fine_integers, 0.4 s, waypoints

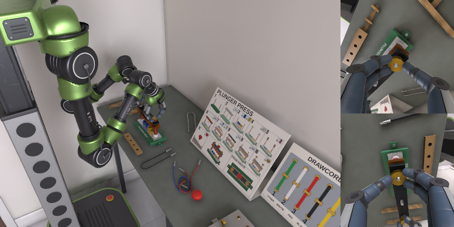R 407 -90 922, -5 9 -99, -100 4 6, 17, tips 0 -17 144, 12 17 146, -12 17 146. L 406 68 922, 1 -10 -100, 83 55 -5, 18, tips 0 17 144, 12 -17 146, -12 -18 146. Base. Camera -43 -1072 1679, 39 72 -57, 87 -50 -4
40682,-9002,92192,-21564,22420,1592,1723,0,-1687,14431,1152,1747,14606,-1151,1745,14630,40617,6817,92206,14605,27186,-1301,1772,0,1732,14436,1152,-1738,14642,-1152,-1762,14605,0,0,0

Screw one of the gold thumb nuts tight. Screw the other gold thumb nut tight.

40573,-9093,91825,-13407,27812,1343,259,0,1053,12992,1152,-565,13643,-1151,-564,13669,40575,6736,91838,22289,21782,-1568,284,0,-1011,13043,1152,677,13573,-1151,359,13747,-8,-10,-2
